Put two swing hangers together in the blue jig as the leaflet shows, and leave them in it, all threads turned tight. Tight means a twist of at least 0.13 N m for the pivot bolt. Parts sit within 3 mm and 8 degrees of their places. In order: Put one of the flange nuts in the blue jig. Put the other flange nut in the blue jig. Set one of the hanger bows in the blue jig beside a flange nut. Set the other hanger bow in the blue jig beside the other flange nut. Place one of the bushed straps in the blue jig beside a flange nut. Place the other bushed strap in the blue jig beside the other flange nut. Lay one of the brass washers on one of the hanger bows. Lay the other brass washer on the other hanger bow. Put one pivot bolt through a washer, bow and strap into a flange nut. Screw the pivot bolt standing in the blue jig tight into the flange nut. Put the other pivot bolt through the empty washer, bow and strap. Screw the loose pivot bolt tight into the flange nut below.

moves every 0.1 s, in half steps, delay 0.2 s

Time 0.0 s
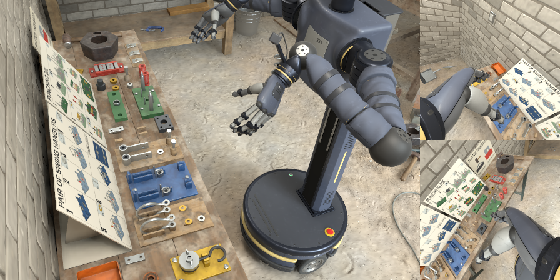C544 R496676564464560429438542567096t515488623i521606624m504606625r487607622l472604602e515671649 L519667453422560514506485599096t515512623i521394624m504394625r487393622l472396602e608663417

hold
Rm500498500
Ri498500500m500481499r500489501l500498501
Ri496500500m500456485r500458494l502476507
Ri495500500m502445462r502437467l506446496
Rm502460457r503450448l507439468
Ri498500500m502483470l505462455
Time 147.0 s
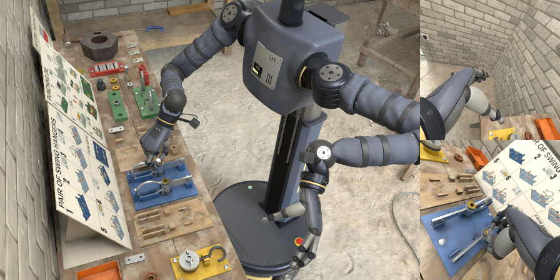C544 R461743476499600500435499424004t517533606i518560608m507545562r490542556l478542551e468721571 L542696373427561469451485586096t515512623i521394624m504394625r487393622l472396602e643656417

R500500500502494499500t500501500i500499500r500501500
R498500501500482500500t500499500i500501500r500499500
R498500501500464500500t500497501i500502500r500499500
R500502500502432499500t500496500i500503500
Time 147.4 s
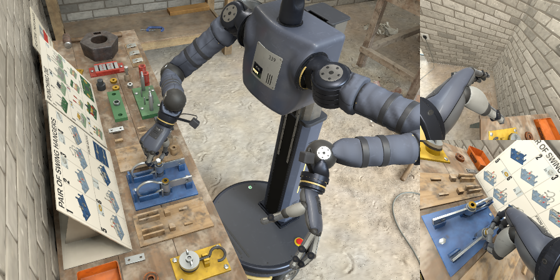C544 R461743476500600501437500423005t517533606i518560608m507545562r490543556l478542551e468720571 L542697372427561469451484586096t515512623i521394624m504394625r487393622l472396602e643656417

R500502497502406499500t499494500i499507500m500500502r500500501l500499501
R500500497499396498500i499507499m500499506r500498503l501498504
R499498498498394497500t500498500i500503499r500499506l500499503e471462492
R500498497500392497500m500500506r500499504l501498505
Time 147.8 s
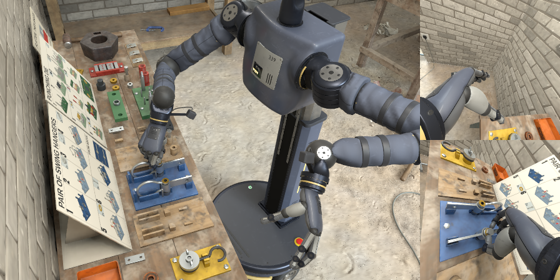C544 R461744476499600502478501403011t517528606i518564609m507545563r490542556l478542551e462714576 L542697373427561469451485586096t515512623i521394624m504394625r487393622l472396602e643656417

R503498498500390497500i500499500m499500506l500499504
R503498498499388498500r500500502l500500503
R503500498499388498500m500500503l500500502
R504500499500390497500r500500502
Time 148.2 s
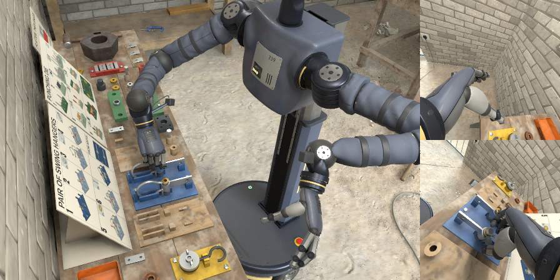C544 R461744475499600501554502416015t517526607i517568608m506544571r491540562l479539557e457707570 L542696373427561469451485586096t515512623i521394624m504394625r487393622l472396602e643656417

R504500499502394499500r500500502
R503498500502430499500l501500501
Rr500500502
R500500503501496502500
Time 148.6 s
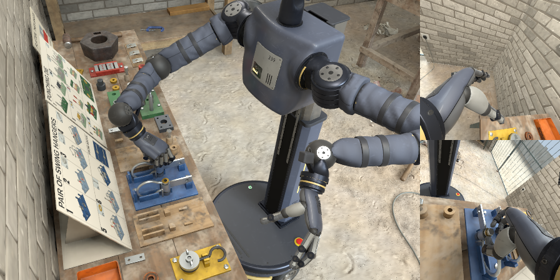C544 R461744475500600500598500480014t517526606i517568608m506544574r491540564l478539559e456700551 L542697372427561469451485586096t515512623i521394624m504394625r487393622l472396602e643656417

hold
Rt500503500i500497500
Rt500505500i500495500
hold
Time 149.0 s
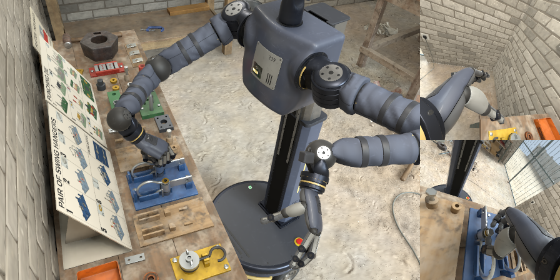C544 R462743475500600500600500492014t517526606i517568608m506544574r491540566l479539559e457699548 L542696373427561469451485586096t515512623i521394624m504394625r487393622l472396602e643656417

R500500500500502500500t500503500i501495500
R500500503500504500500i501495500
R500500503500514500500t500497500i501495500
R500500500500530500500t500499499i500499499
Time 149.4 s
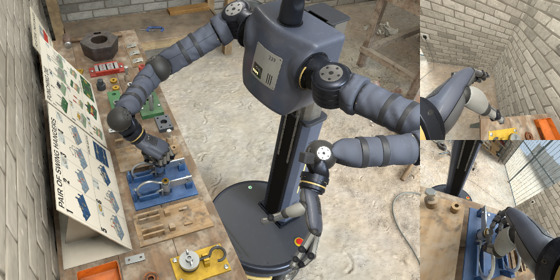C544 R462743475500600500600500491007t517531607i518562608m507544574r491540566l479539559e457699548 L542697372427561469451484586096t515512623i521394624m504394625r487393622l472396602e643656417

R498502501500560500500t501503498i500498498m500500499r499500499l500500499
R497502502500592500500t501508497i501496497m500500497r500500497l500500497
R495500504498608501500i501494497r500500497
R497500502498612501500t501507498i501492497m500500497r500500497
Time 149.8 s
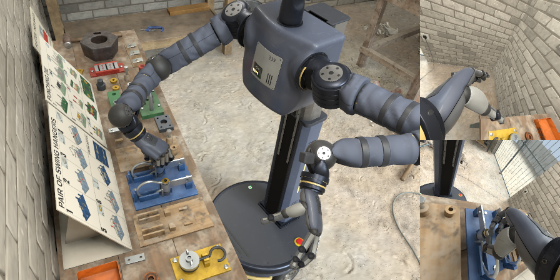C544 R462744475499600501595501468007t517530606i518560607m507544574r490540566l479540559e456702554 L542697372427561469451484586096t515512623i521394624m504394625r487393622l472396602e643656417

R498498501497610500500m500500497r500500497l501500498
R501498502497606500500m500500497r500500497l501501498e522534559
R501500502498606501500t501507497m500500497r500500497l500501498e534546534
R500500503498606501500m500500497r500500497l500500498
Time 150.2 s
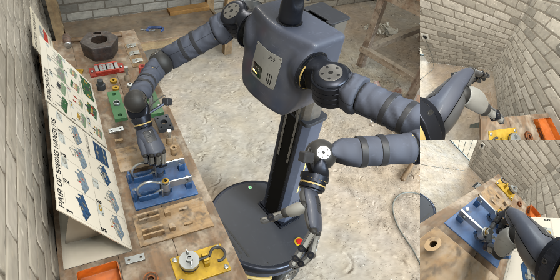C544 R461744475500600501542501409004t517532606i518559607m507544570r490540562l479540556e458708572 L542696373427561469451485586096t515512623i521394624m504394625r487393622l472396602e643656417

R500500503498608501500
R500500503498610501500m500500497r500501498l500501498
R500498500498580501500
R500498500501536502500
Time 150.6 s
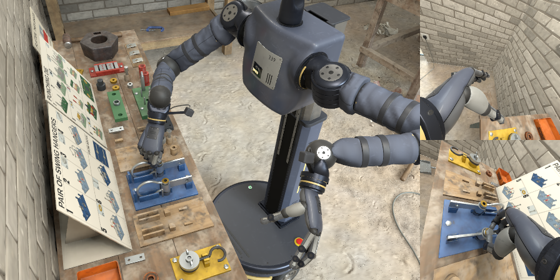C544 R461744476500600500467501406004t518533606i518560608m507544566r491540558l479540553e465717576 L542696373427561469451485586096t515512623i521394624m504394625r487393622l472396602e643656417

Rm500501498r499501499l500501499
R498498501501502502500
hold
Rr500502499
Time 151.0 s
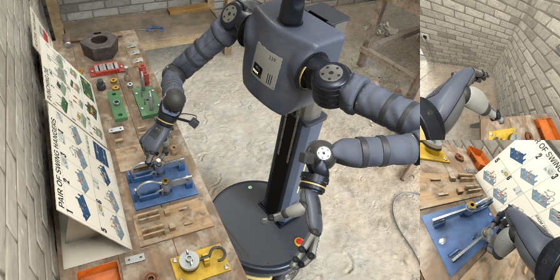C544 R461744476500600500436500424004t518533606i518560608m507544563r490541557l478542552e469722571 L542697372427561469451484586096t515512623i521394624m504394625r487393622l472396602e643656417

Rt500506497r500501500
R500500500500498500500t500503499i500497499
R500500500500496500500t500499500i500501500r500499500
R500500500500486500500t500498500i500502500r500499500
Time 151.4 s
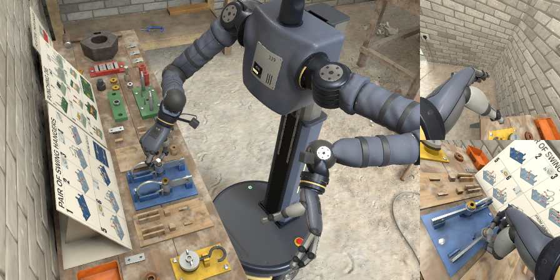C544 R461744476500600500435500424005t518533606i518560608m507545562r490542556l478542551e469722571 L542697372427561469451484586096t515512623i521394624m504394625r487393622l472396602e643656417

R500500500500472500500t500496501i500503500
R499500498500442500500t500496500i500503499
R499500498502412499500t499495500i499506500m500499504r500499502l500499501
R500500500502396499500t499497499m500498507r500499506l501498505
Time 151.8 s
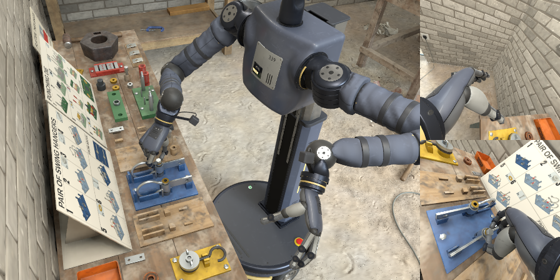C544 R461744476500600500449500414009t518529607i518563608m507545562r490541556l478542551e468721572 L542697372427561469451484586096t515512623i521394624m504394625r487393622l472396602e643656417

R500500500499394498500t500499500m500499509r500500505l500499503
R500500497499394498500i500501500r500500503l500498505e475466477
R500498497499392498500i500500499m500501504r500500502l500499504
R503498498500388497500m500500503r500500502l501499503
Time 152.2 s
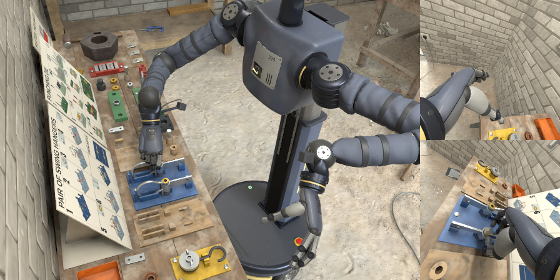C544 R461744476499600501520501402015t517526607i517568608m507543570r490541561l478540555e460712576 L542696373427561469451485586096t515512623i521394624m504394625r487393622l472396602e643656417

R503500498500388497500r500500502l501500502
R504500499500390497500r500500502
R503500500502390499500r500500502l500500501
R503498500500416500500r500500502
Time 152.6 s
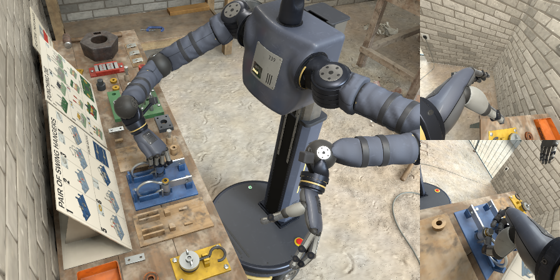C544 R461744475500600500585500448014t517526607i517568607m507543574r490540564l479539559e457705562 L542697372427561469451485586096t515512623i521394624m504394625r487393622l472396602e643656417

R503498500500460500500
hold
hold
hold
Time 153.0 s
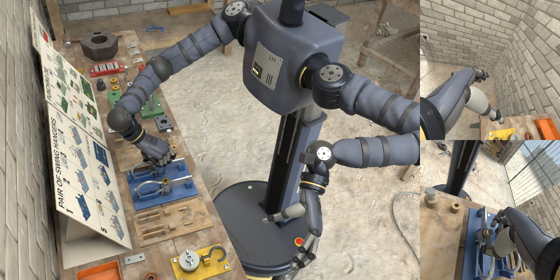C544 R462743475500600500600500493014t517526607i517568607m507543574r490540566l479539560e457700548 L542697372427561469451484586096t515512623i521394624m504394625r487393622l472396602e643656417

hold
Rt500505500i500495501
R500500500501502502500
R500500500i501495500
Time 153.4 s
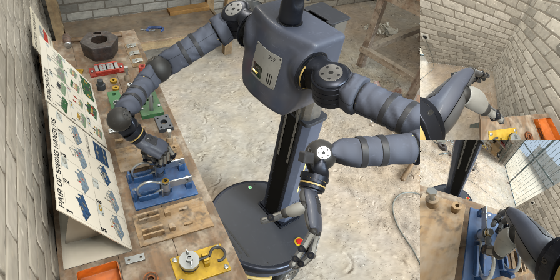C544 R462743475500600500600500493014t517526607i517568607m507543574r490540566l479539560e457700548 L542697372427561469451484586096t515512623i521394624m504394625r487393622l472396602e643656417

R500500500500506500500i501494500
R500500500499516498500t500501500i501494500
R498500501500532500500t500497500i501495500
R498500501500564500500t500501498i500498498
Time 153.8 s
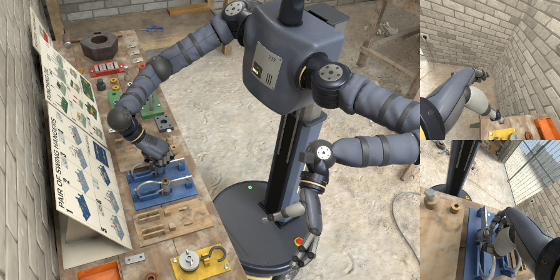C544 R462743475500600500599500489006t517531607i518561608m507543574r490540566l479539560e457700548 L542697372427561469451485586096t515512623i521394624m504394625r487393622l472396602e643656417

R496502501500594500500t501505497i500496497m500500497r500500497l500500498
R494500502498608501500t502509496i501495496l501500497
R497498502498612501500m500500497r500500497
R498500501498610501500t501507497i502492496m500500497r500500497l501501497
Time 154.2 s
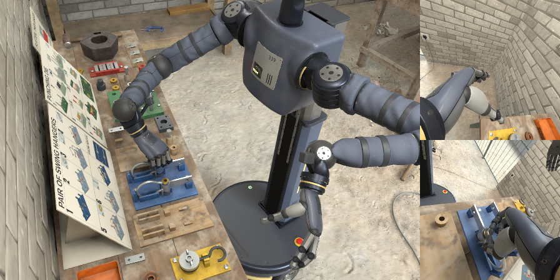C544 R461744475500600501580501440005t517531606i518559608m507543573r490540564l479539559e457705559 L542697372427561469451484586096t515512623i521394624m504394625r487393622l472396602e643656417

R498498501498608501500m500500497r500500497
R500498503498606501500i501491496m500500497r500500497l500500498
R500498503497606500500m500500497r500500497l500500498
R500500503498608501500
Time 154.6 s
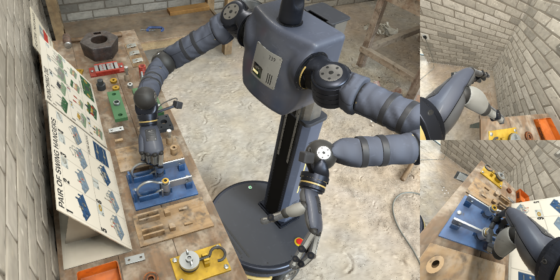C544 R461744475500600501512501401004t518532606i519560608m507543569r490540561l479540555e459710575 L542697372427561469451484586096t515512623i521394624m504394625r487393622l472396602e643656417

R500498500498608501500m500500497r500501497l500501498
R498498501498576501500
R498498501501532502500
Rm500501498r499501499l500501499
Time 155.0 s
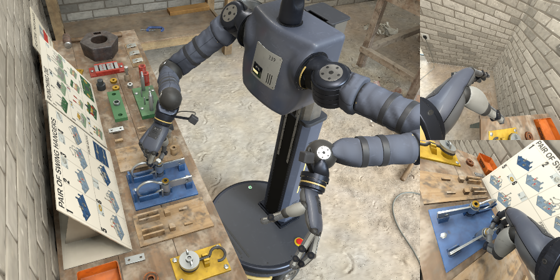C544 R461744476500600499441500420004t518533606i518560608m507543565r491541558l479540553e466719573 L542697372427561469451485586096t515512623i521394624m504394625r487393622l472396602e643656417

hold
R498498501t500505497i501492496
Rt500502499i500497499m500500501
R498498501500496500500t500499500i500501500m500499501r501499500l500499501
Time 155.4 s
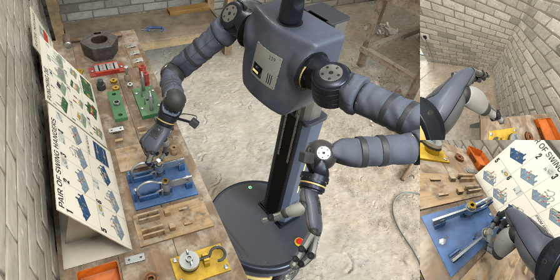C544 R461744476500600500435500424004t518533606i518559608m507544563r490542556l478542552e468721571 L542697372427561469451485586096t515512623i521394624m504394625r487393622l472396602e643656417

R498498501500484500500t500498500i500502500
R498498501501470502500t500496501i500503500
R499500498501440502500t500495501i500504500
R502502499502410499500t499494500i499507499m500500504r500499502l501500502
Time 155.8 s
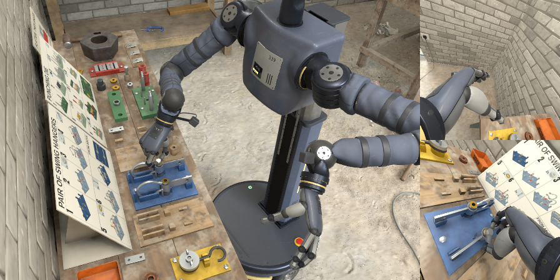C544 R461743476500600500442500419007t518531607i518561609m507543564r491541557l478541552e467720572 L542697372427561469451484586096t515512623i521394624m504394625r487393622l472396602e643656417

R500500500500396497500t499497499m500500506r499501505l500500502
R499500498499394498500m500500506r499500505l501499505
R500500497499394498500i500501500m499500506
R503500498500394497500r500500502l501499504
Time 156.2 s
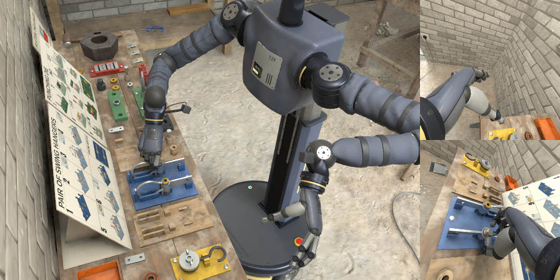C544 R461744476499600501502501400016t517525607i517568608m507543569r490541560l478540554e461712577 L542697373427561469451485586096t515512623i521394624m504394625r487393622l472396602e643656417

R503500498500392497500r500500502l500500502
R503498498500390497500r500500502l500500502
R504498499500388497500m500500501r500500502
R504500499502390499500r500500502
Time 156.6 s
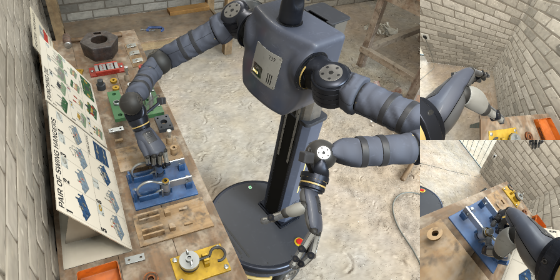C544 R461744475499600501572501431016t517525606i518569608m506543573r490541563l479539559e456705568 L542697372427561469451485586096t515512623i521394624m504394625r487393622l472396602e643656417

R503500500502418499500
R503498500502460499500
hold
hold
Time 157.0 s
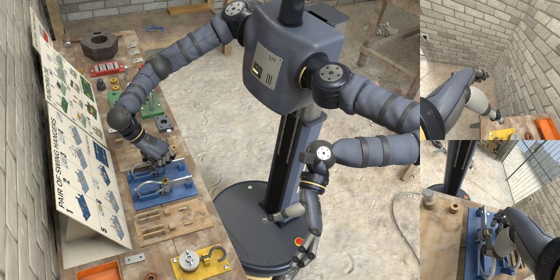C544 R461743475500600500600500491016t517525606i518569608m506543574r490540566l479539560e456699549 L542697372427561469451484586096t515512623i521394624m504394625r487393622l472396602e643656417

Rt500501500
Rt500505500i500495500
R500500500500502500500
Ri500495500
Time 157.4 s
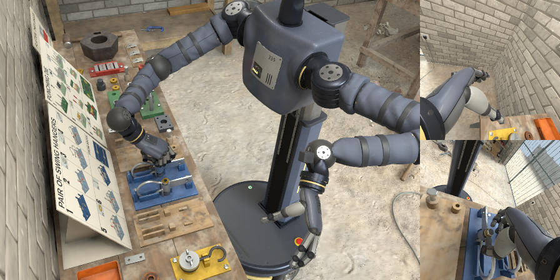C544 R461743475500600500600500493015t517526606i518568608m506543574r490541566l479539560e457698547 L542696373427561469451485586096t515512623i521394624m504394625r487393622l472396602e643656417

Ri501495500
R500500500500502500500t501501500i501495500
R500500500500504500500t501502500i501495500
R500500500498516501500t500503500i499500500
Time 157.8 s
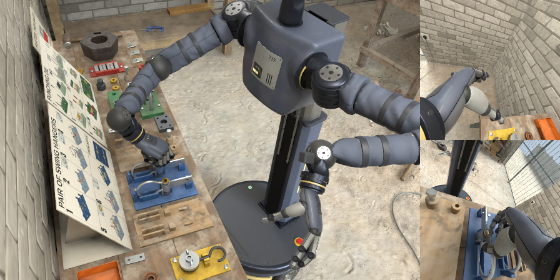C544 R462743475500600500600500492007t517530606i518562608m506543574r490541566l479539560e457699548 L542697373427561469451485586096t515512623i521394624m504394625r487393622l472396602e643656417

R498500501498532501500t500500499i500498499
R498502501500564500500t500503498i500495497m500500498r500500499l500500498
R498502501500594500500t501505497i502492496m500500497r500500497
R497500502500608500500t501507497m500500497l501500497
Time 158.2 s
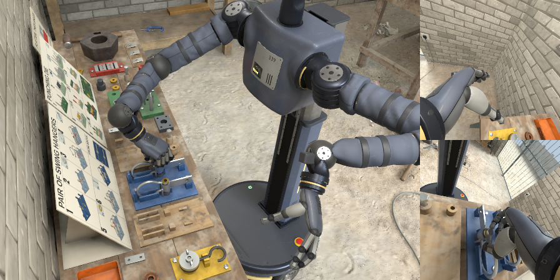C544 R462743475499600500597501474006t517531606i518561608m506543574r490541566l479539560e456700551 L542697372427561469451484586096t515512623i521394624m504394625r487393622l472396602e643656417

R495500504498612501500t501507497i502491496m500500497r500500497
R498500504498610501500m500500497r500500497l501501498
R500502503497608500500m500500497l500500498e525540556
R500502503497606500500m500500497r500500497l500500498
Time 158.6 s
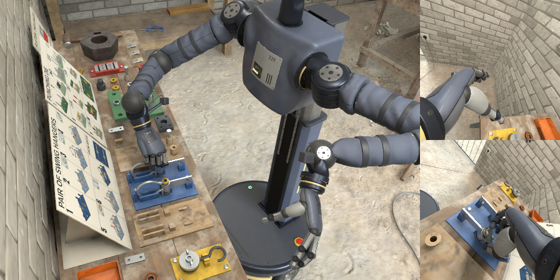C544 R461743475499600501549501413005t518532606i519561608m506543570r490540562l479539556e457706569 L542697372427561469451484586096t515512623i521394624m504394625r487393622l472396602e643656417

R500502503500606500500e536548508
R500500503501608502500m501500497r500501497l500501498
R502500503500608503500
R501500502498576501500
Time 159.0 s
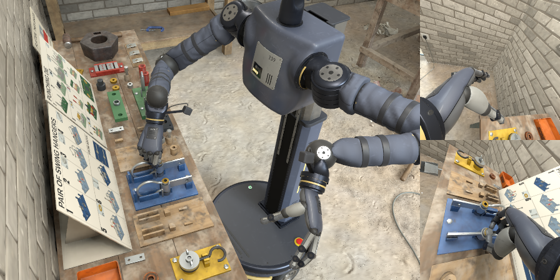C544 R461743476500600500474501403005t518532606i519561608m506543567r490540559l479540554e463715577 L542697373427561469451485586096t515512623i521394624m504394625r487393622l472396602e643656417

R501500502500534500500m500501498r500501498l500501498
hold
R500500500501500502500
Rm500501499r499501499
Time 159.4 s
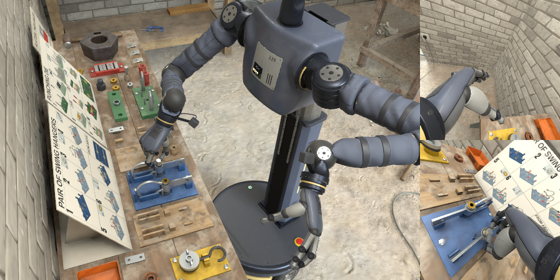C544 R461743476500600500435500424005t518532606i519560609m507544564r490542557l478541552e469722571 L542697372427561469451484586096t515512623i521394624m504394625r487393622l472396602e643656417

hold
Rt500505498i501492496
R500500500500498500500t500502499i500496498
R500500500500496500500t500499500i500501500m500499501r501499500
R500500500500484500500t500498500i500502500
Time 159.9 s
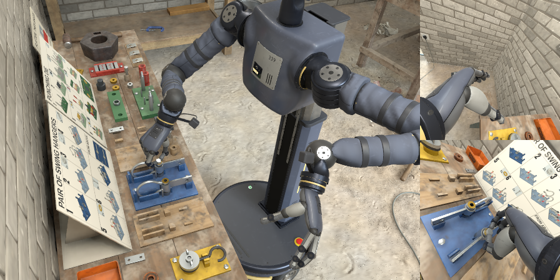C544 R461743476500600500435500424005t518532606i519560609m507545563r490542556l478542551e469722571 L542697372427561469451484586096t515512623i521394624m504394625r487393622l472396602e643656417

R500500500500470500500t500496501i500503500
R500500500502440499500t500496501i500504500
R499500498502410499500t499495500i499507500m500500504r500499502l500499503
R499500498500396500500i499505499m500500506r500499506
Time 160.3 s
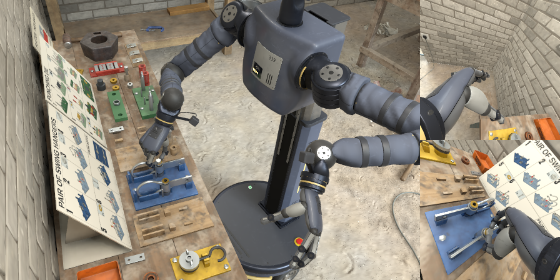C544 R461744476499600500445500417008t518530607i519562609m507544564r491542556l478542551e467720573 L542697372427561469451484586096t515512623i521394624m504394625r487393622l472396602e643656417

R499500498499394498500m500500506l501497504
R500500497499392498500m499500506l501499504
R502498496499390498500m499500505r499501504l500500503
R503498498500390497500l500500503
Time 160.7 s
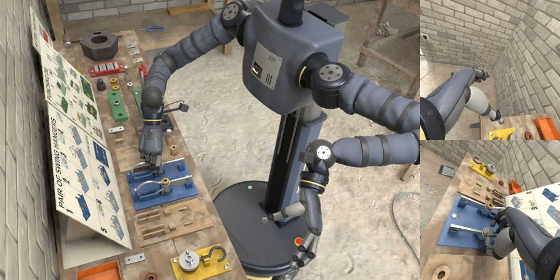C544 R461744476499600501512501401016t517525607i518569608m507544569r491540561l478540554e460711576 L542696373427561469451485586096t515512623i521394624m504394625r487393622l472396602e643656417

R502498499500390497500r500500502
R504500499502388499500r500500502
R504498499500390500500r500499501l500500501
R503498500502422499500r500499501
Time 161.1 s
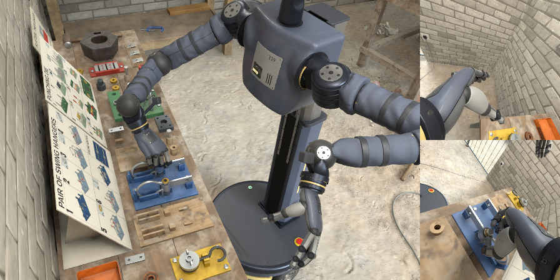C544 R461744475499600500580501440016t517525607i518569608m506544574r490541564l479539558e456704562 L542697372427561469451485586096t515512623i521394624m504394625r487393622l472396602e643656417

R501498502502466499500
hold
hold
R500500500501500502500
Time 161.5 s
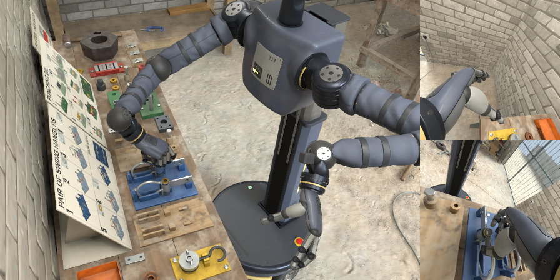C544 R462743475500600500600500492016t517525607i518569608m506544574r490540566l478539559e457699548 L542697372427561469451484586096t515512623i521394624m504394625r487393622l472396602e643656417

hold
Rt500505500i500495500
hold
Ri500495500
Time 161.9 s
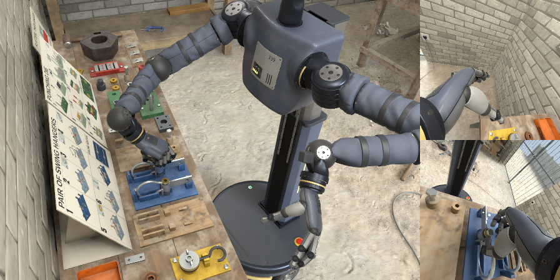C544 R462743475500600500600500492016t517525607i518569608m506544574r490540566l478539559e457699547 L542697373427561469451485586096t515512623i521394624m504394625r487393622l472396602e643656417

Rt500502500i500495500
R500502500i501495500
R500502500500502500500t500502500i501495500
R500500500500506500500t500503500i501495500
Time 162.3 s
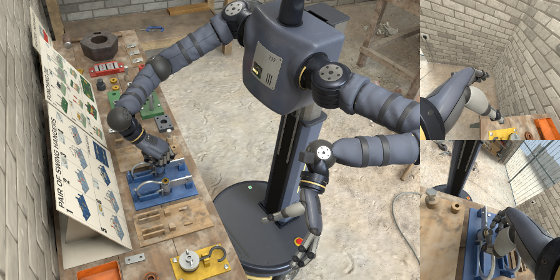C544 R462743475500600500600500492008t517530607i518563608m506544574r490540566l478539559e457699547 L542696373427561469451485586096t515512623i521394624m504394625r487393622l472396602e643656417

R498500501500518500500t500500499i500498499
R498500501500538500500t501507496i501493495m500500498r500501498l501500499
R498502501500568500500t502513493i502487492m500500497r500500497l501500497
R497500500498592501500t502516492i503485491r500500497
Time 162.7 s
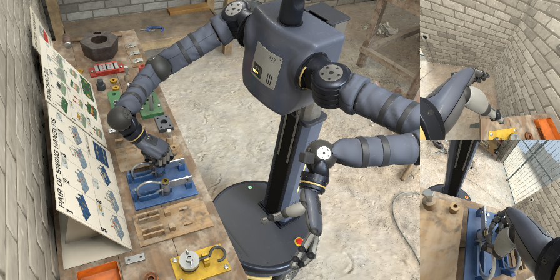C544 R462743475500600501599501486006t517531607i518560609m506544574r490540566l478539559e457700549 L542697372427561469451484586096t515512623i521394624m504394625r487393622l472396602e643656417

R497500502498604501500m500500497r500500497l501500497
R497500502498606501500t501517492i503483490m500500497r500500497
R497500502497606500500m500500497r500500497l501501498
R498500504497602500500t501516491i503483489m500500497r500500497l500500498
